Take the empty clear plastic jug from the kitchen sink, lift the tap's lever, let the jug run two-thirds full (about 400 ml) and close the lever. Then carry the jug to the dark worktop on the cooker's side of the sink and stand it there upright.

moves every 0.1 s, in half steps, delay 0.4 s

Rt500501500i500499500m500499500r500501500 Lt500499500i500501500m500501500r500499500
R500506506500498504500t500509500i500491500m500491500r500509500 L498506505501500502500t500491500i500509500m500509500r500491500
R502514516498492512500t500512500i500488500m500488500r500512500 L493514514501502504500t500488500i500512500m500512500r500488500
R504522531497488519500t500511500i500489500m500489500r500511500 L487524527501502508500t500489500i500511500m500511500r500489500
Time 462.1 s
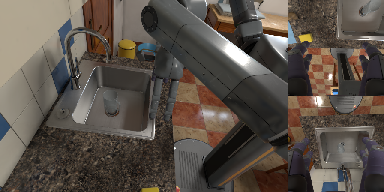C545 R534596436500600500493500400151t522413676i522587676m478587676r478413676e616531503 L526598349500600500507500600151t522588676i522412676m478412676r478588676e583550261

R506530541495484526500t500507499i500490499m500490499r500510499 L481536540501504513500t500492500i500511500m500511500r500489500
R503536544495482530500t500505500i500489500m500489500r500511500 L474546549502504516500t500495500i500511500m500511500r500489500
R501538545495482532500t500505500i500489500m500489500r500511500 L471552552505504517500t500495500i500504500m500504500r500496500
R497536542495482530500t500507500i500488500m500488500r500512500 L469554553505506517500t500494500i500504500m500504500r500496500
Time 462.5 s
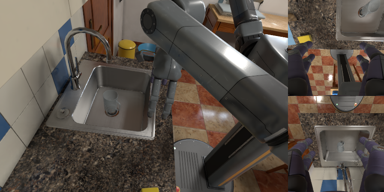C545 R534598439492600499498499400132t522424676i522575676m478575676r478425676e621535509 L524602352497600501508499600132t522576676i522424676m478424676r478576676e581551262

R491536538495482530500t500508500i500489500m500489500r500511500 L469554551505506517500t500502500i500505500m500505500r500495500e477498524
R490534534495486526500t500508500i500489500m500489500r500511500e542616535 L474548547505504517500t500502500i500502500m500502500r500498500
R490528528497488520500t500508500i500488500m500488500r500512500e529596519 L481536538503504514500t500497500i500501500m500501500r500499500
R490520519498490518500t500509500i500488500m500488500r500512500 L483530528503504512500t500492500i500509500m500509500r500491500
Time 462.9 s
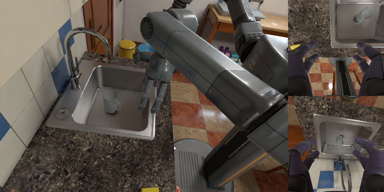C545 R533606448472596492511496401114t522430676i522564676m478564676r478436676e631549519 L518611362486599503511499599118t522569676i522432676m478432676r478568676e578551265

R489520515500492515500t500509500i500488500m500488500r500512500 L484528524504502511500t500483501i500523500m500523500r500477500
R481526518498490516500t500509500i500488500m500488500r500512500 L483532528504502511500t500497500i500504500m500504500r500496500
R470530523497488519500t500510500i500488500m500488500r500512500 L480538536503504512500t500504500i500491500m500491500r500509500
R461536526497488520500t500512500i500488500m500488500r500512500 L477542544501504514500t500507499
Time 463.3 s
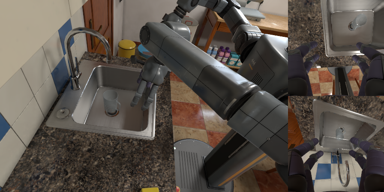C545 R530612455454587484524495403086t522443676i522548676m478548676r478452676e641582528 L512622372475597506515498599109t522566676i522437676m478437676r478563676e572551272

R441538524498488522500t500512500i500494500m500494500r500506500 L474546547502504516500
R422540514497488520500t500512500i500494500m500494500r500506500 L472550548505504517500
R428528503497492514500t500512500i500496500m500496500r500504500 L475544540504504516500
R445516496499498509500t500502499i500495499m500495499r500505499e477474507 L481532529504504511500e486500525
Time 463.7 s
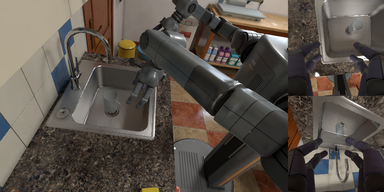C545 R523619459444580478534497406059t522455676i522534676m478534676r478466676e642609526 L507630380466594508518498598106t522564677i522439677m478439677r478561677e567552277

R455508496t500509497i500483495m500483495r500517495e468488502 L487526522504504509500
R457506495499500503500t500502499i500498499m500498499r500502499e460520492 L487522522502502510500
R450508494499500503500t500510498i500491497m500491497r500509497e446554478 L485526527502502510500
R436512491t500500502i500508503m500508503r500492503e432564469 L481534533502504510500
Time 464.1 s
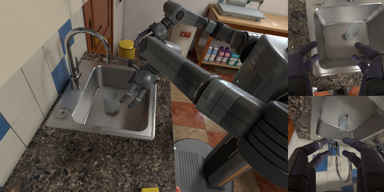C545 R508626461438573473540500408039t522469676i522527676m478527676r478472676e639608526 L501639389457590512521497598109t522564676i522436676m478436676r478564676e562553284

R428512486i500507502m500507502r500493502 L478542537503504512500
R418512483 L474546543504504516500
R409514482 L472550548505504517500
R402516481 L471554552505504517500
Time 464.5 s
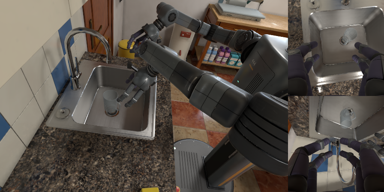C545 R496627459437572472540500408024t522476674i522519674m478519674r478481674e627618521 L498645396451586514523498597109t522564676i522436676m478436676r478564676e559554290

R398518482 L469556553504506520500
R398518482 L468558554504506520500
R398516482 L469556553506506519500
R403514483 L472552550505506517500
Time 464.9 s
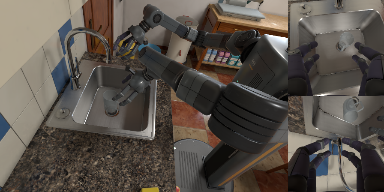C545 R476631455437572472540500409035t522473676i522527676m478527676r478473676e607625511 L491656406442579518526498596109t522564676i522436676m478436676r478564676e553559302

R408514485 L475548545502504516500
R425512489 L480538536503504514500
R447508495 L486526525504502509500
R472504500 L492512512502500506500
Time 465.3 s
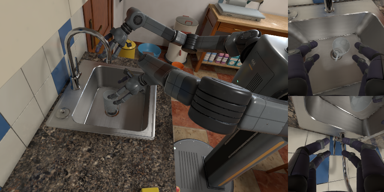C545 R454635451437573472541500409035t522473676i522527676m478527676r478473676e589626499 L484669418432570523531499595109t522564676i522436676m478436676r478564676e548567315

R491500504 L500502504
hold
hold
hold
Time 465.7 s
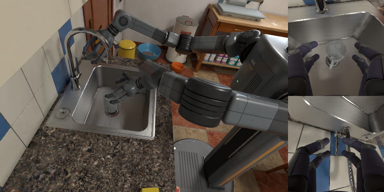C545 R441637448437573472540500409035t522473676i522527676m478527676r478473676e580624491 L480675425428565525533500595109t522564676i522436676m478436676r478564676e546573322

R500500500
hold
L499498498
hold
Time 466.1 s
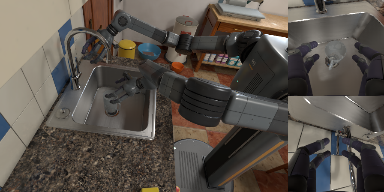C545 R441637449436572472540500408035t522473676i522527676m478527676r478473676e580624491 L480675425428564525532500595109t522564676i522436676m478436676r478564676e546573322

hold
L498502501
L492514501e499504509
L488526503
L486538503
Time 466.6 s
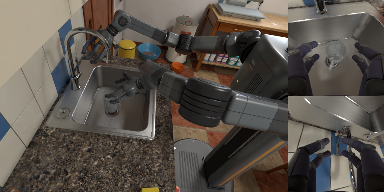C545 R441637449436572472540500408035t522473676i522527676m478527676r478473676e580624491 L480675424428564525532500595109t522564676i522436676m478436676r478564676e546573321

L486546503
L488546503
L490540502
L494534502
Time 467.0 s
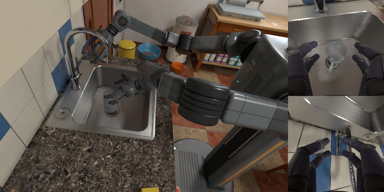C545 R441637449436572473540500408035t522473676i522527676m478527676r478473676e580624491 L478679425428564525532500595109t522564676i522436676m478436676r478564676e546576324

L496526501
L498516501
hold
hold
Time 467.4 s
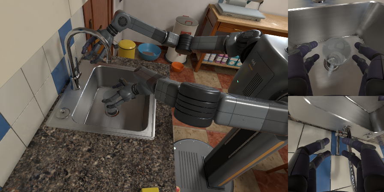C545 R441637449436572473540500408035t522473676i522527676m478527676r478473676e580624491 L475688426428565525532500595109t522564676i522436676m478436676r478564676e545583327

hold
hold
hold
hold
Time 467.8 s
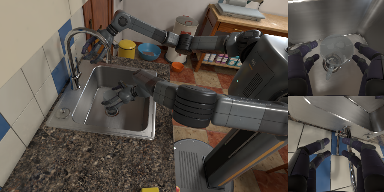C545 R441637449436572473540500408035t522473676i522527676m478527676r478473676e580624491 L475691426428564525532500595109t522564676i522436676m478436676r478564676e545584328

hold
R489502494 Lt500490500i500507500m500507500r500493500
R476506488 L500502500t500486500i500511500m500511500r500489500
R470508484 L500502500i500511500m500511500r500489500
R468510485 Li500511500m500511500r500489500
R467510483 Lt500510500i500511500m500511500r500489500
R467508483 Li500512500m500512500r500488500
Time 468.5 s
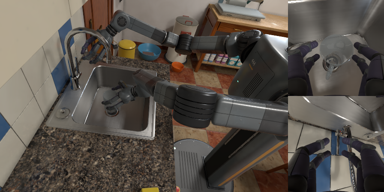C545 R438637448436572472540500408035t522473676i522527676m478527676r478473676e578623489 L475691426428564525532500595095t522555676i522442676m478442676r478558676e545585328

R471506486 Lt500501500i500506499m500506499r500494499
R476506488 Lt500482499i500521496m500520496r500478496
R486504493 Lt500471497i500535491m500535491r500462491
Lt500473495i500538489m500538489r500457488
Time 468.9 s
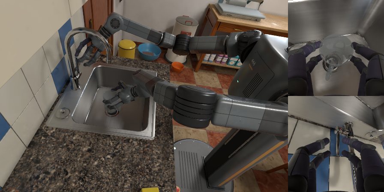C545 R431640444437572472540500408035t522473676i522527676m478527676r478473676e573621483 L475692426428564525532500595087t522559676i522452677m478453676r478549676e545585328

Lt500476496i500538489m500538489r500458489
Li500539489
Rt500505500i500496500m500496500r500504500 Lm500539489
L500494500
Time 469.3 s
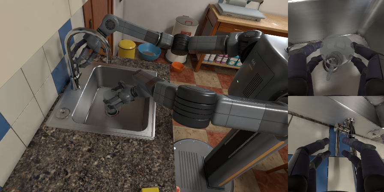C545 R427640442437572472540500408035t522473676i522527676m478527676r478473676e570619480 L475692426428564525532500595077t522551676i522455676m478455676r478548676e545585328

Rt500505500i500496500m500496500r500504500 L500486500
Rt500505500i500496500m500496500r500504500 L500476500e501480497
Rt500505500i500496500m500496500r500504500 L502470499e501474497
Rt500505500i500496500m500496500r500504500 L502464499
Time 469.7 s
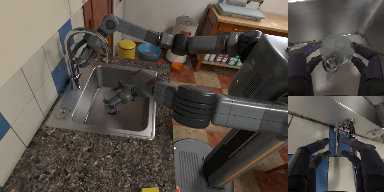C545 R427641442436572472540500408029t522476676i522525676m478525676r478475676e570619480 L475691426428564525532500595076t522550676i522455676m478455676r478548676e545584328

Rt500505500i500496500m500496500r500504500 L501460497
Rt500505500i500496500m500496500r500504500 L500456494
Rt500505500i500496500m500496500r500504500 L501454493500502500500
Rt500505500i500496500m500496500r500504500 L503452490
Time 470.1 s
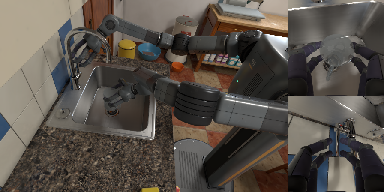C545 R427640442436572472540500408018t522482676i522520676m478520676r478480676e570619480 L475685426428564525533500595076t522550676i522455676m478455676r478548676e546580326

Rt500505500i500496500m500496500r500504500 L503452486
Rt500505500i500495500m500495500r500505500 L502454484
Rt500504500i500495500m500495500r500505500 L503460486500502500500
Ri500495500m500495500r500505500 L502468488
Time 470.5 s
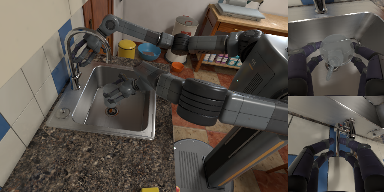C545 R427641442436572472540500408009t522488676i522516676m478516676r478484676e570619480 L475676425428564526533500594076t522550676i522455676m478455676r478548676e546575323

Ri500495500m500495500r500505500 L502474488e506478489
Ri500499500m500499500r500501500 L501480491
Rt500508496i500489495m500490495r500510495 L501488493
Rt500505498i500494497m500496498r500504498 L501494497
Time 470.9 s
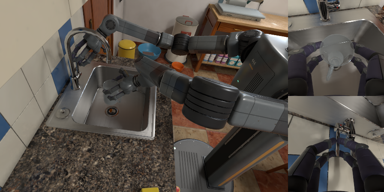C545 R427641442436572472540500408000t522493676i522511676m478510676r478490676e570619480 L476666421428564526534500594076t522550676i522455676m478455676r478548676e548568317

Ri500495498
Rr500503499
Rt500503498i500496498
R503500501
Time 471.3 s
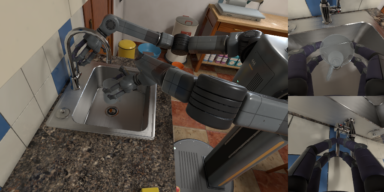C545 R427640442436572472540500408000t522494676i522509676m478508675r478492675e570619480 L476664420428564526534500594076t522550676i522455676m478455676r478548676e548565315

R511502500
R522504502
R535504501t500503499
R545504499t500504499e529528525
R551510499 L502498499
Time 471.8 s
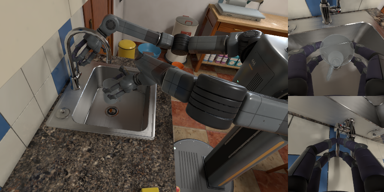C545 R428641442436572472540500408000t522494676i522509676m478508676r478492675e571620480 L476664420428564526534500594076t522550676i522455676m478455676r478548676e548565315

R549514500t500503499
R541514501
R530514501i500496499m500495498 L501498502
R518508502
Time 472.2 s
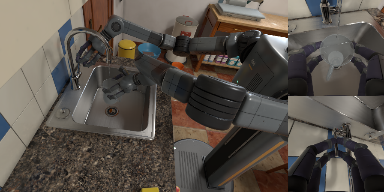C545 R436642442436572473539500408000t522494676i522510676m478509676r478492675e577625486 L476664420428564526534500594076t522550676i522455676m478455676r478548676e548566315

Ri500496498
Ri500496498
hold
hold
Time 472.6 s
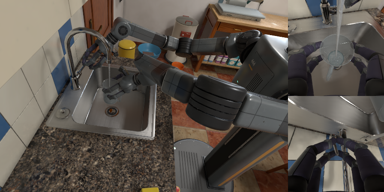C545 R442644441436572473540500408000t522494676i522510676m478510676r478492675e581628489 L476664420428564526534500594076t522550676i522455676m478455676r478548676e548566315

hold
hold
Ri500497498
Rt500502498
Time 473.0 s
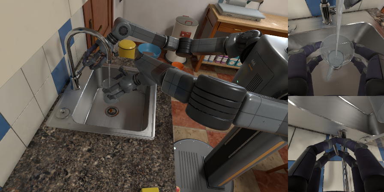C545 R442644441436572472540500408000t522494676i522510676m478510676r478492676e581628489 L476664420428564526534500594076t522550676i522455676m478455676r478548676e548566315

hold
hold
Rt500502499
Ri500497499
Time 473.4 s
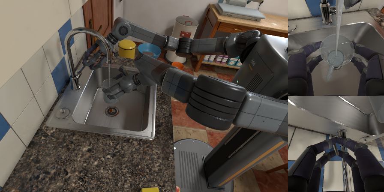C545 R442644441436572472540500408000t522494676i522510675m478510676r478492676e581628489 L476664420428564526534500594076t522550676i522455676m478455676r478548676e548566315

hold
hold
hold
hold
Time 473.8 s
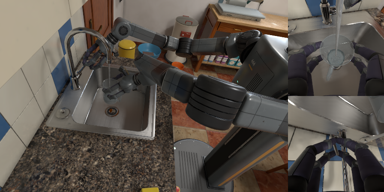C545 R442644441436572472540500408000t522494675i522510675m478510676r478492676e581628489 L476664420428564526534500594076t522550676i522455676m478455676r478548676e548566315

hold
hold
hold
hold
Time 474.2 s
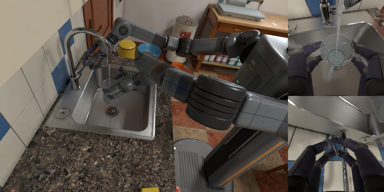C545 R442644441436572472540500408000t522494675i522510675m478510676r478492676e581628489 L476664420428564526534500594076t522550676i522455676m478455676r478548676e548566315

hold
hold
hold
hold
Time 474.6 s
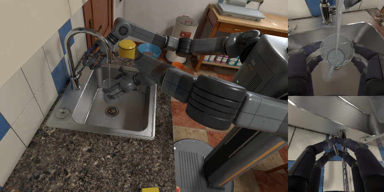C545 R442644441436572472540500408000t522494675i522510675m478510676r478492676e581628489 L476664420428564526534500594076t522550676i522455676m478455676r478548676e548566315

hold
hold
hold
hold
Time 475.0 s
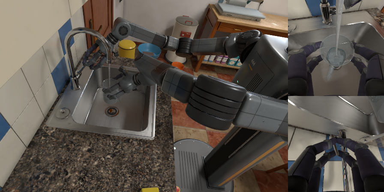C545 R442644441436572472540500408000t522494675i522510675m478510676r478492676e581628489 L476664420428564526534500594076t522550676i522455676m478455676r478548676e548566315

hold
hold
hold
hold
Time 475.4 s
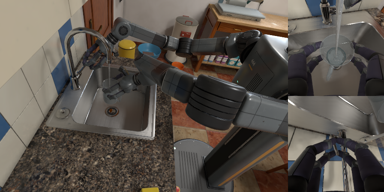C545 R442644441436572472540500408000t522494675i522510675m478510676r478492676e581628489 L476664420428564526534500594076t522550676i522455676m478455676r478548676e548566315

hold
hold
hold
hold
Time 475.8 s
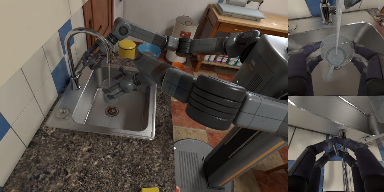C545 R442644441436572472540500408000t522494675i522510675m478510676r478492676e581628489 L476664420428564526534500594076t522550676i522455676m478455676r478548676e548566315

hold
hold
hold
hold
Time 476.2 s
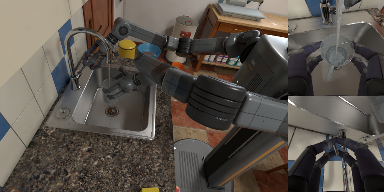C545 R442644441436572472540500408000t522494675i522510675m478510676r478492676e581628489 L476664420428564526534500594076t522550676i522455676m478455676r478548676e548566315

hold
hold
hold
hold
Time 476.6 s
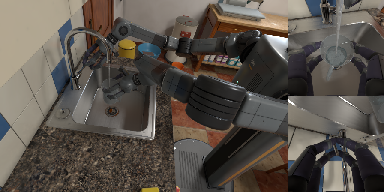C545 R442644441436572472540500408000t522494675i522510675m478510676r478492676e581628489 L476664420428564526534500594076t522550676i522455676m478455676r478548676e548566315

hold
hold
hold
hold
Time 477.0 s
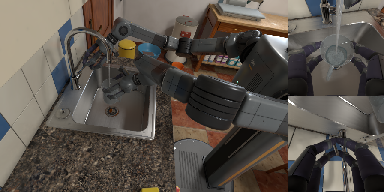C545 R442644441436572472540500408000t522494675i522510675m478510676r478492676e581628489 L476664420428564526534500594076t522550676i522455676m478455676r478548676e548566315

hold
hold
hold
hold
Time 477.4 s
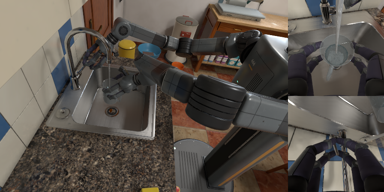C545 R442644441436572472540500408000t522494675i522510675m478510676r478492676e581628489 L476664420428564526534500594076t522550676i522455676m478455676r478548676e548566315

hold
hold
R503500501
R486500493
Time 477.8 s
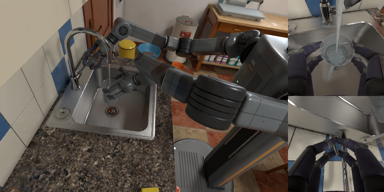C545 R442644441436572472540500408000t522494675i522510675m478510676r478492676e581628489 L476664420428564526534500594076t522550676i522455676m478455676r478548676e548566315

R470496484
R463480487t500501499
R464460497
R466456501 L502496499
